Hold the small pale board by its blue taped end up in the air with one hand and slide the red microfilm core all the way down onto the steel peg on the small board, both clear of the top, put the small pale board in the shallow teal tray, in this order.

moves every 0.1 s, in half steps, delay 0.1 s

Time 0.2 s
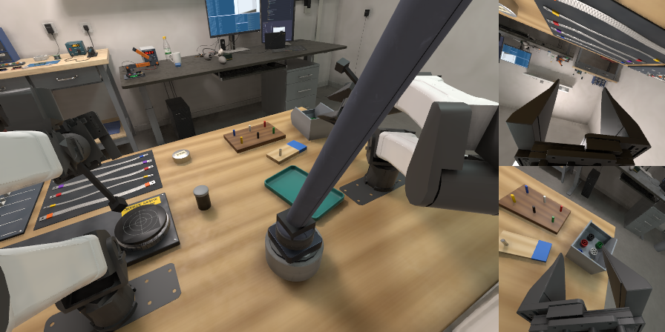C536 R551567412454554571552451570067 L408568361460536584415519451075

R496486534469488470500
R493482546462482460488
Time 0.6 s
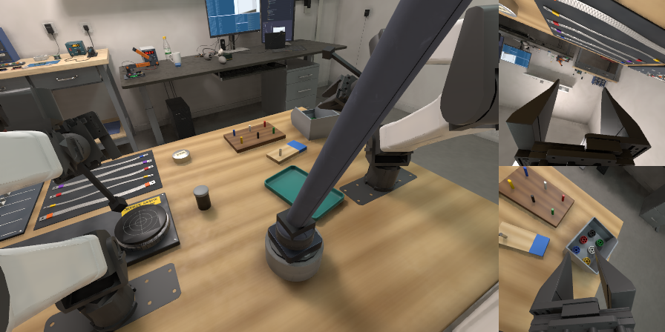C536 R550564420463579549533461586042 L408568361460536584415519451075

R497506547457470454500
R497512545458466452500
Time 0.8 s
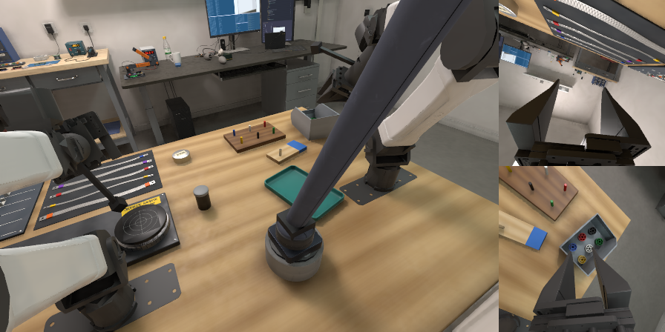C536 R549564425472590534519471594035 L408568361460536584415519451075

R497516545462464453500
R495520546461460455500
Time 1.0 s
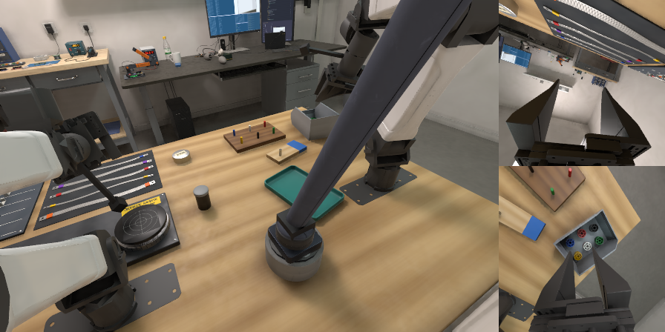C536 R549566429483597519504482598035 L408568361460536584415519451075

R491526543462460458500
R494532536464460460500
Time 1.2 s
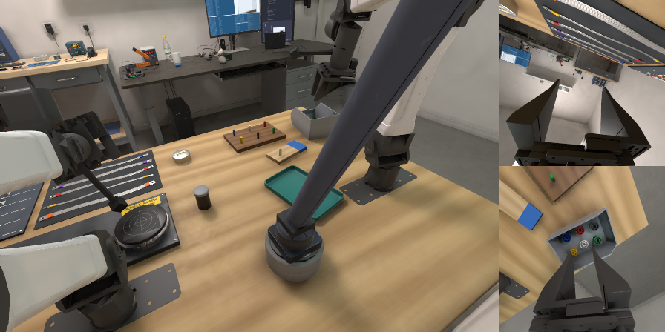C536 R549568434495600505489495599035 L408568361460536584415519451075

R495540526470466466500
R494550515478474477500
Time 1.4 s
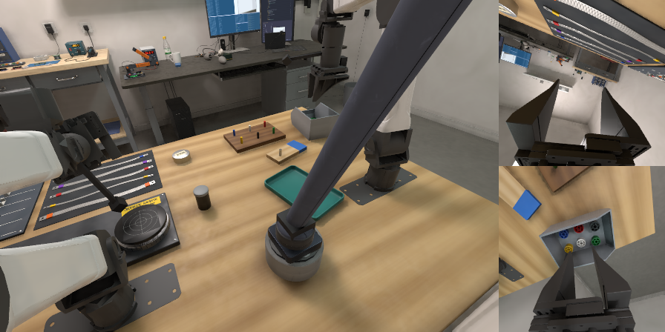C536 R548571436507600494478507597035 L408568361460536584415519451075

R493564502485484487500
R491574495492492493500
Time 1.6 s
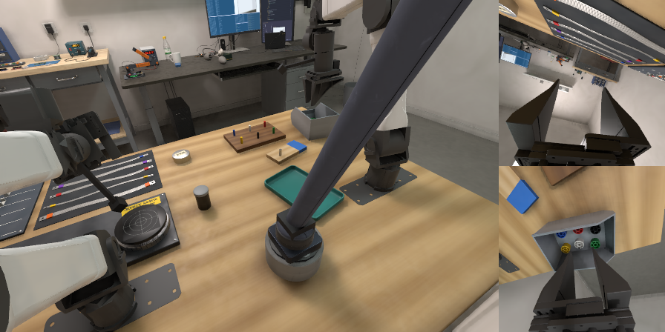C536 R547576437511599489473513595035 L408568361460536584415519451075

R493572494495498496500
R495562490
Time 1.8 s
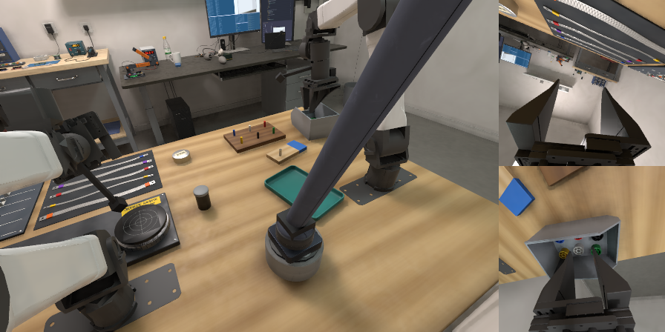C536 R547581437512599489472514595035 L408568361460536584415519451075

R498544493497502497500
hold
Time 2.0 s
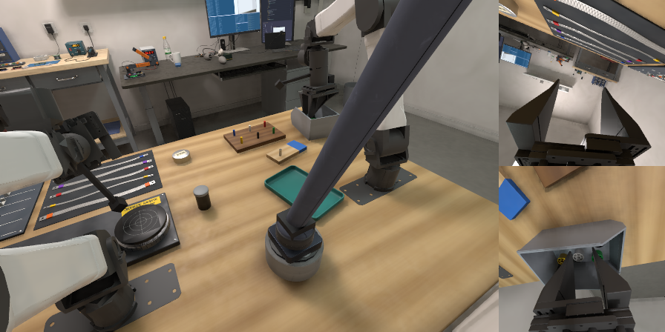C536 R546586436512599488473515595035 L408568361460536584415519451075

hold
hold
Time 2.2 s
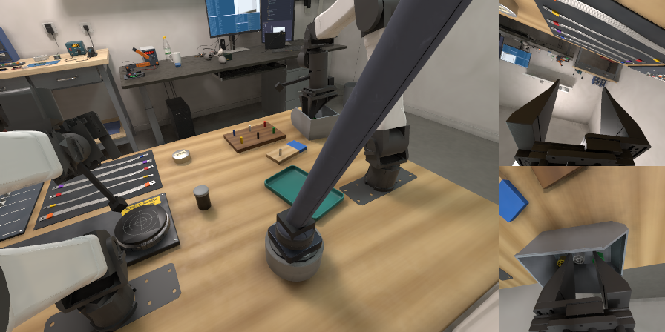C536 R546586436512599488473515595035 L408568361460536584415519451075

hold
R498514493501500496500
R497518491504498495500
R496524486506498495500
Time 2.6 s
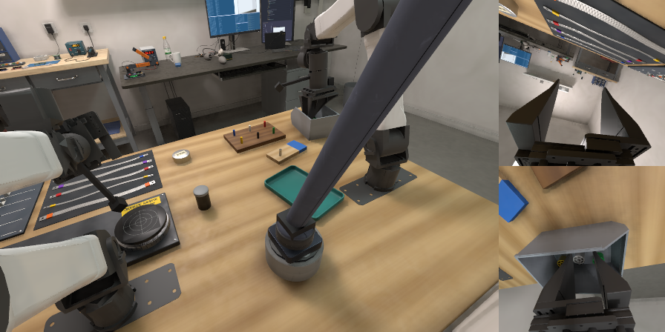C536 R546588435513598488473515595035 L408568361460536584415519451075

R495526488507498496500
R498526493505500497500
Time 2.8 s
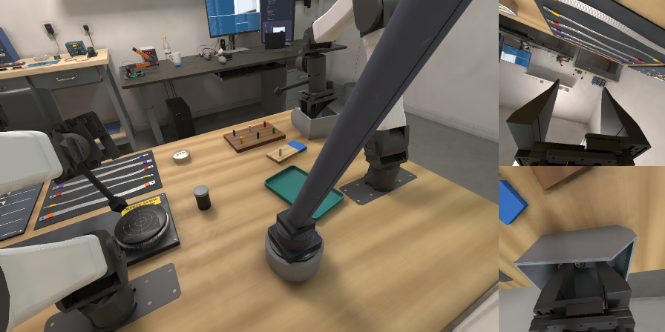C536 R546591434515598489473515595035 L408568361460536584415519451075

R498522499501500496500
R499514502
